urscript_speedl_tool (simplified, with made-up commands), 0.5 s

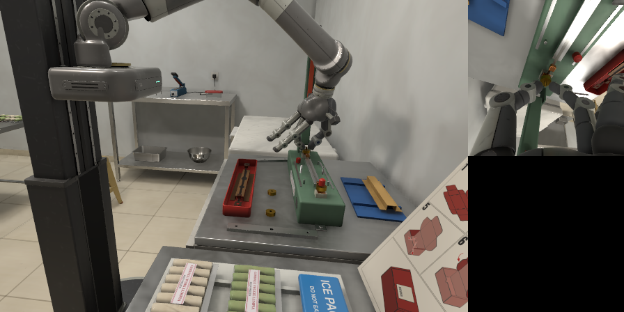R 250 257 923, -8 95 29, -97 0 -26, 11, tips 0 -18 175, 30 122 160, 0 16 178, -30 122 160. Base. Camera 366, 1 32 95, 100 -3 0

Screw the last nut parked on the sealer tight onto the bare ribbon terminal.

speedl(in_tool([0.006, 0.000, 0.018, -0.14, 0.01, -0.46]), a=5)
rq_move(234)
set_thumb([0.000, 0.000, 0.000])
set_index([0.000, 0.000, 0.000])
set_middle([0.000, 0.000, 0.000])
set_ring([0.000, -0.003, 0.003])
set_base([0.000, 0.000, 0.000])
